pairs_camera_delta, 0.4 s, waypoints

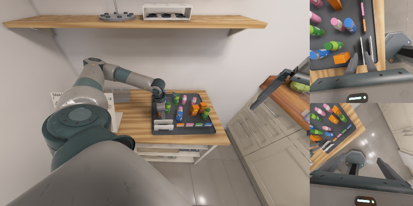R 388 45 318, 0 68 73, 71 52 -48, 128. L 58 87 730, 17 66 73, 3 73 -68, 28. Base. Head 45 47. Camera 721, 0 -68 -73

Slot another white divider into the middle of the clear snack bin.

R: position x=-1 y=+0 z=+0 rotation rx=+0.1 ry=+0.0 rz=+0.0 | L: position x=+6 y=+58 z=+56 rotation rx=-0.2 ry=+0.8 rz=+0.2 | head pan=-0.2 tilt=+0.0
